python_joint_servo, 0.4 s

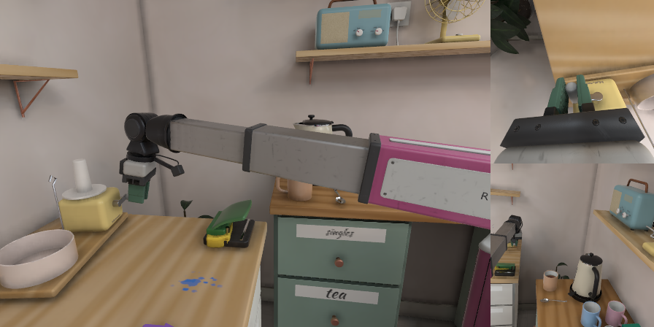R joints 58 96 199 166 5 -85 -24, 445 -788 78, 17 -12 -98, 57 82 0, 18. Camera 587 -75 342, -54 -80 -27, -82 57 -3
arm.servo_j([1.017, 1.680, 0.199, 0.166, 0.084, -1.486, -0.414])
arm.gripper.move(0.018)

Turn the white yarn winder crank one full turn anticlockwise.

arm.servo_j([1.003, 1.714, 0.197, 0.165, 0.079, -1.518, -0.405])
arm.gripper.move(0.017)
